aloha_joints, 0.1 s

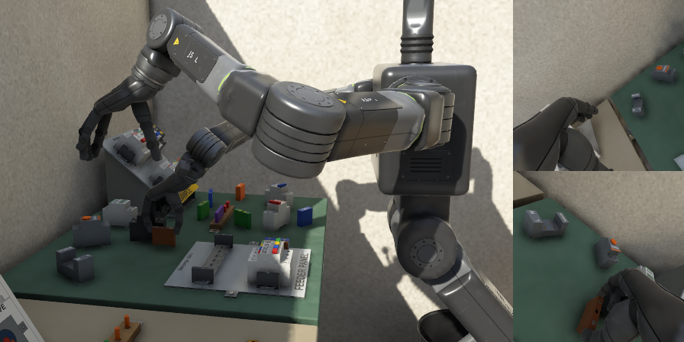R joints 80 9 -94 81 42 -75 83, 555 36 52, 0 1 -100, 100 -5 0, 32, tips 15 13 124, 15 77 125, 6 43 71, -10 40 63, -21 39 57. L joints 93 59 -69 103 70 -84 42, 524 296 284, 0 0 -100, -100 0 0, 96, tips 15 12 123, 21 -106 124, 4 -106 125, -13 -107 122, -28 -104 102. Torso joints 297. Base. Camera 160 1099 458, 16 -96 -23, -99 -16 1
[1.630, 1.027, -1.200, 1.795, 1.229, -1.472, 0.726, 1.00, 0.015, 0.012, 0.123, 0.021, -0.106, 0.124, 0.004, -0.106, 0.125, -0.013, -0.107, 0.122, -0.028, -0.104, 0.102, 1.405, 0.162, -1.636, 1.416, 0.735, -1.315, 1.454, 0.33, 0.015, 0.013, 0.124, 0.015, 0.077, 0.125, 0.006, 0.043, 0.071, -0.010, 0.040, 0.063, -0.021, 0.039, 0.057, 0.297, 0.000, 0.000, 0.000]

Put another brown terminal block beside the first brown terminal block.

[1.630, 1.028, -1.200, 1.796, 1.229, -1.472, 0.726, 1.00, 0.015, 0.012, 0.123, 0.021, -0.106, 0.124, 0.004, -0.106, 0.125, -0.013, -0.107, 0.122, -0.028, -0.104, 0.102, 1.446, 0.180, -1.600, 1.499, 0.770, -1.389, 1.455, 0.18, 0.015, 0.029, 0.122, 0.016, 0.062, 0.122, 0.006, 0.043, 0.069, -0.010, 0.040, 0.061, -0.020, 0.039, 0.056, 0.297, 0.000, 0.000, 0.000]
